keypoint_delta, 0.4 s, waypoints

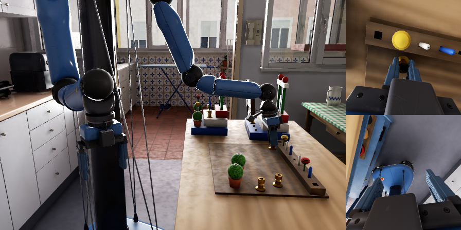R -181 330 653, 0 100 0, -83 0 -56, 94. L 436 438 1117, 21 98 -1, -5 0 -100, 20. Base. Camera 495, 0 27 96, 100 0 0

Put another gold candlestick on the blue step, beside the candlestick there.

R500500500 L472455640501500525496500486 B500500500
